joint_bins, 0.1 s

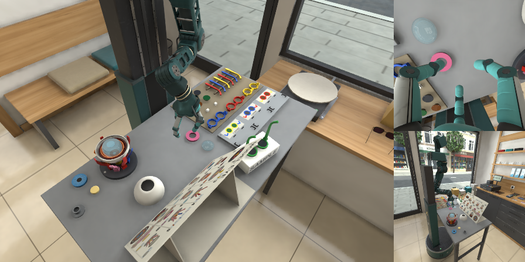R joints 68 -34 133 34 -103 78, 166 -86 77, -4 -14 -99, -78 -62 12, 66, tips 0 -41 152, 36 21 152, -36 21 152. Torso joints 826. Base. Camera 579 -535 759, -40 52 -75, 78 62 1

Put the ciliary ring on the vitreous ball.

123 123 123 132 147 144 114 128 128 128 128 128 128 128 128 128 128 128 128 128
